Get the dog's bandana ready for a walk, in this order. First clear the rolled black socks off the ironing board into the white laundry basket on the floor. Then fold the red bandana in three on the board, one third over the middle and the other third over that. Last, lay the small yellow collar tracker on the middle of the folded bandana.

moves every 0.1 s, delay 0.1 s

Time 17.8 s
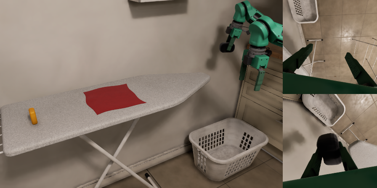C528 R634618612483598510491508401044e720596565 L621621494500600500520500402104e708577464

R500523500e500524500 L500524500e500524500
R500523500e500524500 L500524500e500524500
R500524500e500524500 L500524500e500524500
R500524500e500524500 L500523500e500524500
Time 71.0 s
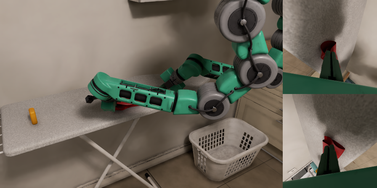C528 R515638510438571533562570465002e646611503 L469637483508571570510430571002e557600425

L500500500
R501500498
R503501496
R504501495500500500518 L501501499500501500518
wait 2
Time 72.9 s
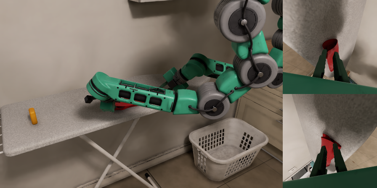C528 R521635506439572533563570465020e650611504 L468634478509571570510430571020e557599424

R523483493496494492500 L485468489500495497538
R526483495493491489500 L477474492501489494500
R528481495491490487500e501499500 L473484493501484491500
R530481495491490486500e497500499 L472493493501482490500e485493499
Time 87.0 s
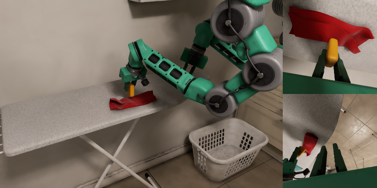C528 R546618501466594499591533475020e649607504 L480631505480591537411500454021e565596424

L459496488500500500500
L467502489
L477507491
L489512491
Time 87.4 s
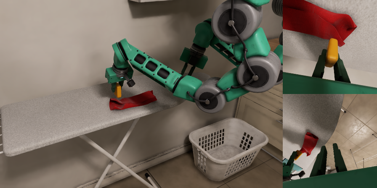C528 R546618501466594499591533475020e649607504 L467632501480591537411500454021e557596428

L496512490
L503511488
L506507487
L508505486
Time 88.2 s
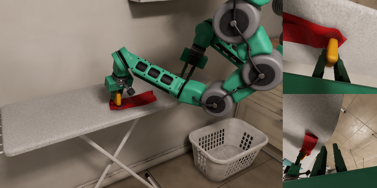C528 R546618501466594499591533475020e649607504 L468636493480591537411500454021e562597425

hold
hold
L503493500
L507485500
L517484505
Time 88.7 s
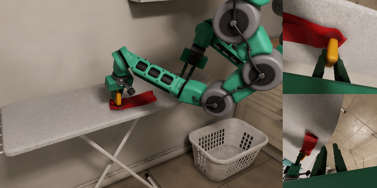C528 R546618501466594499591533475020e649607504 L470634493480591537411500454021e563597425

L527490511
L536497516
L538499518
L533505515
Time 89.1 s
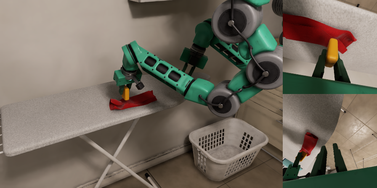C528 R546618501466594499591533475020e649607504 L481631498480591537412499453021e569596421

L524510511
L514514506
L506515503
L502515500
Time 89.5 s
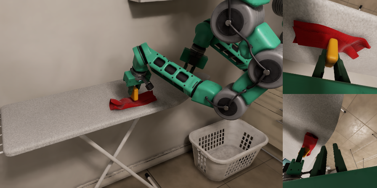C528 R546618501466594499591533475020e649607504 L488636501480591537411500453021e572596418

L501513499500500500525
L500508499
hold
hold
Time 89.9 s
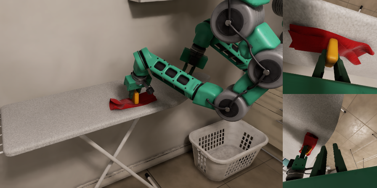C528 R546618501466594499591533475020e649607504 L488639501480591537411500453021e573597417

hold
hold
hold
hold
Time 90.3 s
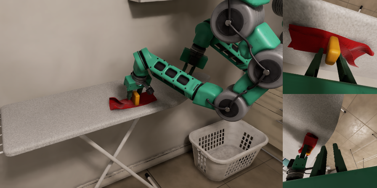C528 R546618501466594499591533475020e649607504 L488639501480591537411500453046e573597417

hold
hold
L500488500
L500475500
L500464500
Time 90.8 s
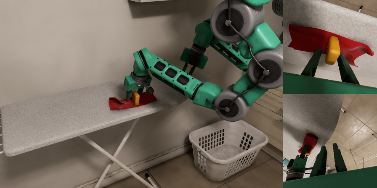C528 R546618501466594499591533475020e649607504 L488637501480591537411499454046e572596418

L500464500500499499494
L497469498500496497500
L494478496501492495500
L490488494501488492500
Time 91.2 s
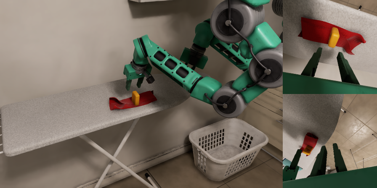C528 R546618501466594499591533475020e649607504 L488624500481591537413501451046e570594420

L488495493501485491500
L487499493501483490500
L487501492502482490500
L487501492502482490500
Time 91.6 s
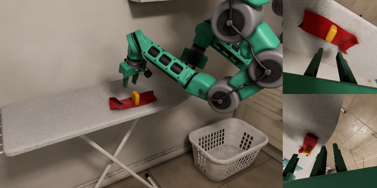C528 R546618501466594499591533475020e649607504 L484622498484592535423511437040e567592423

L487501492501482490500
L487501493501482489500
L487502492501482489500
L487502492502482490500
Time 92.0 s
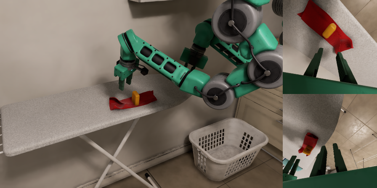C528 R546618501466594499591533475020e649607504 L478623495490594533446523419040e561589426

L487502492502482490500
L487501493502482490500
L486501493501483490500
Re500499500 L487501493501483490500e486497505
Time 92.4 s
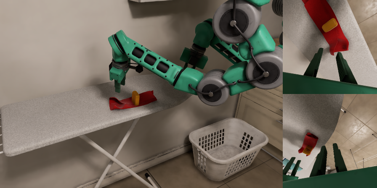C528 R546618501466594499591533475020e649607504 L473623492495594534470530410040e557587428

L487501493501483490500
L489501494501484491500
L491500495501488493500
L495500497501493496500
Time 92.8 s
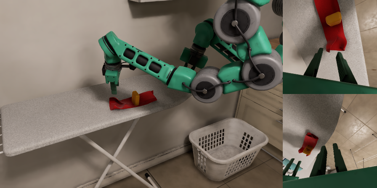C528 R546618501466594499591533475020e649607504 L469624490499594534494534406040e552586430

hold
hold
L499505500505498501492
L497509501510496501500
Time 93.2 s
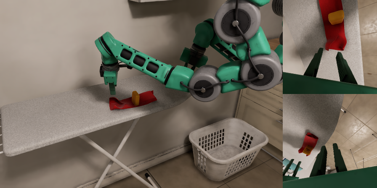C528 R546618501466594499591533475020e649607504 L468624489500594535498535406040e552586429

L497515500516494501500
L496515501518494501500
L496516501519493501500
L495515502518493502500
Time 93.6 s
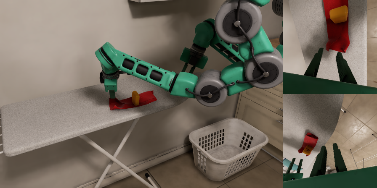C528 R546618501466594499591533475020e649607504 L466629490496585553505553415034e558590426

L496515504515494501500
L496514507511496501500
L496514512506498501500
L497514515
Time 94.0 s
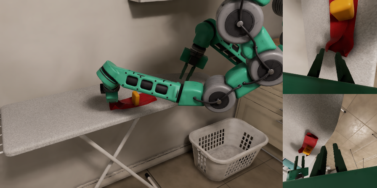C528 R546618501466594499591533475020e649607504 L465635492491574567510567427032e561593425

L498515516
L498514516500500500484
L498510511
L499505506500500500468
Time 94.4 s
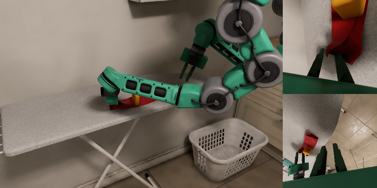C528 R546618501466594499591533475020e649607504 L464640498491573568509568427032e559595425

L500502502
L500502501
hold
hold
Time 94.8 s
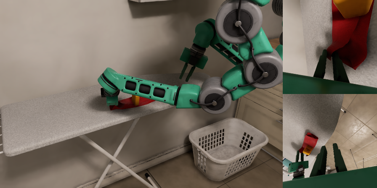C528 R546618501466594499591533475020e649607504 L464641499491573567509568427009e559595426

hold
hold
hold
hold
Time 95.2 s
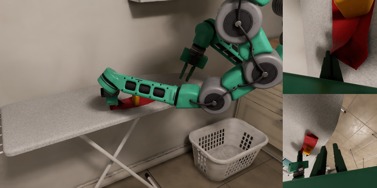C528 R546618501466594499591533475020e649607504 L464641499491573568509568427002e559595426

L501501499
hold
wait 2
L501497494500497500500
L501495489500495500500
